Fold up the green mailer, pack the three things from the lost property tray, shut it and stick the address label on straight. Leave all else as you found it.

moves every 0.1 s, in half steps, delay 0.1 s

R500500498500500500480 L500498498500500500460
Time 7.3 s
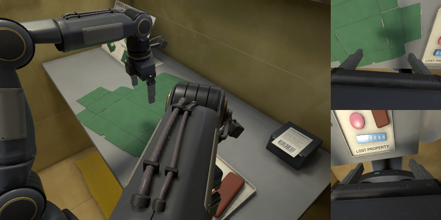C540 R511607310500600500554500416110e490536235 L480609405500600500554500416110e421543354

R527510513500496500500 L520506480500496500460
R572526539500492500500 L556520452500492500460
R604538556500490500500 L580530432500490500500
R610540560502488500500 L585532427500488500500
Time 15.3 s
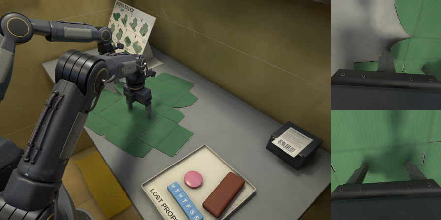C540 R471653428500600501580500440090e454563358 L441645474516598488579480442000e376564432

L564472452495502492500
L560484454495500492500
L560504454493500491500
L556522456491500491500
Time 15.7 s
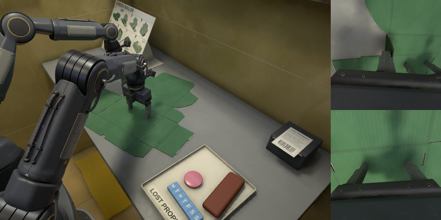C540 R471653428500600501580500440090e454563358 L453640465521597485577474442000e379563430

L549538463493500491500
L538546472493500491500
L522542482495500492500
L511530491
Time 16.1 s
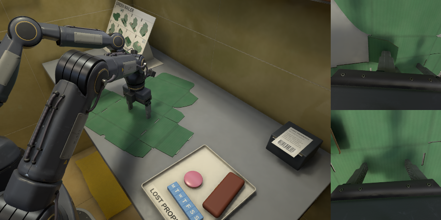C540 R471653428500600501580500440090e454563358 L463648458527594479575466444000e384567431

L504514496498500498500
hold
hold
L500500498
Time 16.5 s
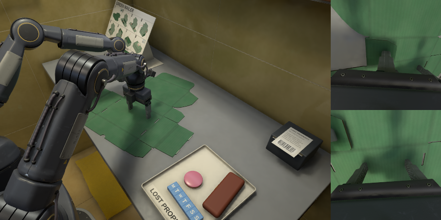C540 R471653428500600501580500440090e454563358 L463651457529593479575464444000e384569432

L498494500502500502500
L490466505507500507500
L479438514511500515500
L468422521514500521500
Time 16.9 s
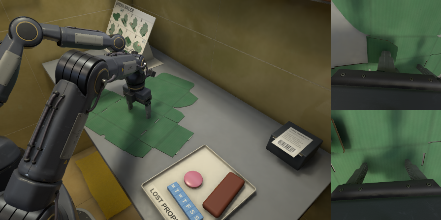C540 R471653428500600501580500440090e454563358 L462646458525595482576469443000e384567430

L458424522516502523500
L442434504518512522500
L428446483518524520500
L426462467516530519500
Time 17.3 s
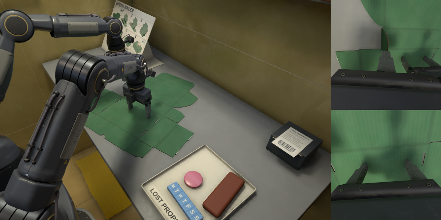C540 R471653428500600501580500440090e454563358 L452631460509599493576488436000e383559424

L430476457513534515500
L438494440509544507500
L442508423502554504500
L445516413500560502500
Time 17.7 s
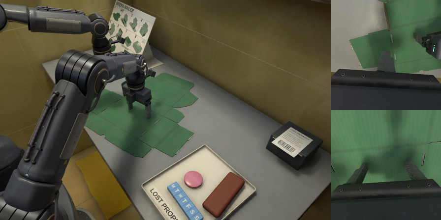C540 R471653428500600501580500440090e454563358 L437627450501600501555500416000e372549416

L447520411500562500500
L447522409498564500500
L451522408498562502500
L463522405500562500500
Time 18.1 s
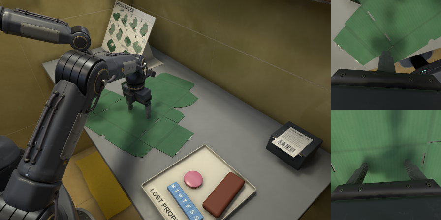C540 R471653428500600501580500440090e454563358 L426632431500600500512500401000e359542410

L480522401500562500500
L500524398498562500500
L516526398498562502500
L521528410498556502500
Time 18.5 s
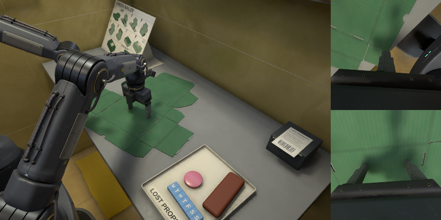C540 R471653428501600501580500440090e454563358 L423637410501600500467500406000e354540406

L521530426500548500500
L514542452500530500500
L509550473e540514518
L505536489498502500500e524512516
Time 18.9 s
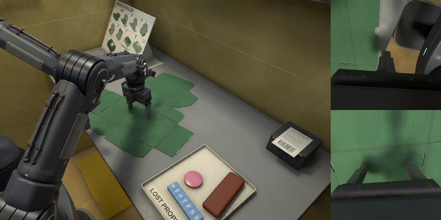C540 R471653428501600501580500440090e454563358 L426645396500600501440500420000e362541406

hold
hold
hold
L500500500
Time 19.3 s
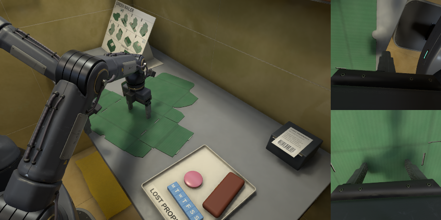C540 R471653428501600501580500440090e454563358 L427648395500600500440500420000e365543408

hold
L500504500
hold
hold
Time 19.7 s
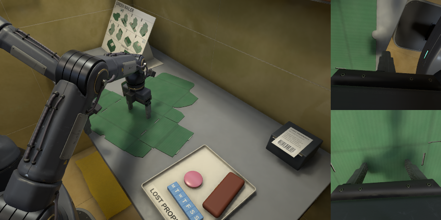C540 R471653428501600501580500440090e454563358 L427648395500600500440500420000e366543408

hold
L503514506
L505528510
L507526509
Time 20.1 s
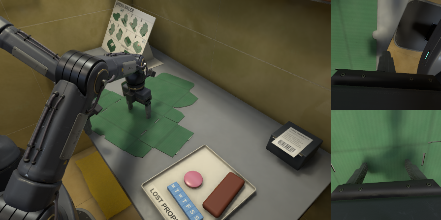C540 R471653428501600501580500440090e454563358 L427650396500600500440500420000e366543409

L507516509
L511508515
L512502517
L509494511
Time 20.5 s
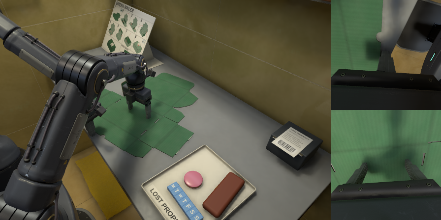C540 R471653428501600501580500440090e454563358 L429653399500600500440500420000e370545411

L505488506
L507476507
L509468509
L511462515502500498500
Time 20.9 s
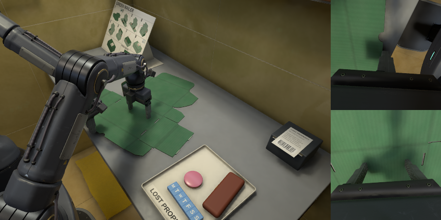C540 R471653428501600501580500440090e454563358 L429650399499600499440499420000e369545411

L516460519
L521460526
L519466526
L493478513507500493500
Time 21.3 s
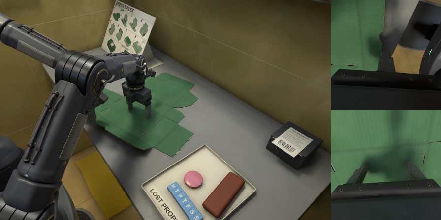C540 R471653428501600501580500440090e454563358 L431642402499600499440498420000e366544410

L462498498511500491500
L437532494511500491500
L436558498509500493500
L454558506507500493500
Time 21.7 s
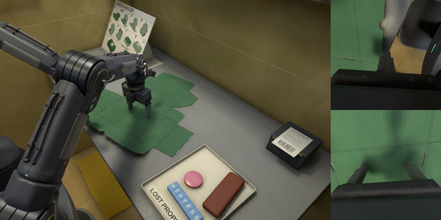C540 R471653428501600501580500440090e454563358 L423645403504600505440507420000e358541407

L479544514507500493500
L502522520508500495500
L512504523508500495500
L519478526508500495500
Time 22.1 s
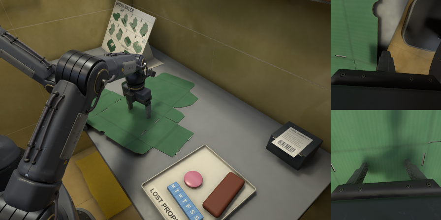C540 R471653428501600501580500440090e454563358 L419653406509599511440514421000e358541407

L521456528510500495500
L528446536509500493500
L534452545507500493500
L541464552503500492500
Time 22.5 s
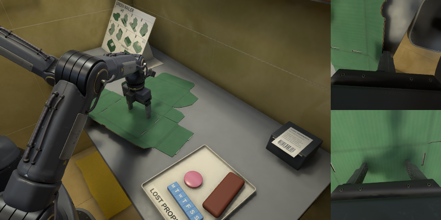C540 R471653428501600501580500440090e454563358 L423644412512598516441520422000e355540405

L546482558501500490500
L546502558501500488500
L544516558503500486500
L539532550503500486500
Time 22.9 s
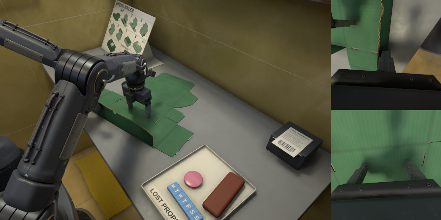C540 R471653428501600501580500440090e454563358 L432641423519597517443526422000e355541407

L532542541501500488500
L518534524501500492500
hold
L505512508
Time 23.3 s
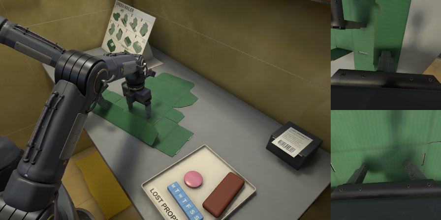C540 R471653428501600501580500440090e454563358 L437646429527594519445531422000e359543411

hold
hold
L483490490488500499500
L459474474476502496500
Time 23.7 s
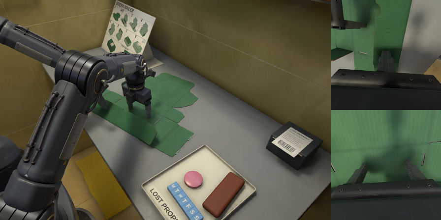C540 R471653428501600501580500440090e454563358 L437646429527595518445531422000e360544412

L433484468465504493500
L421502473461506490500
L427518489467504487500
L436526502479502486500
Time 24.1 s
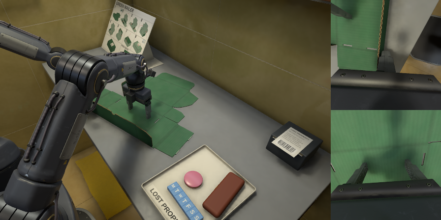C540 R471653428501600501580500440090e454563358 L423644424533594494444514418000e345543410

L439530510483502488500
L443528516485502487500
L476518539489502489500
L508506562493502493500
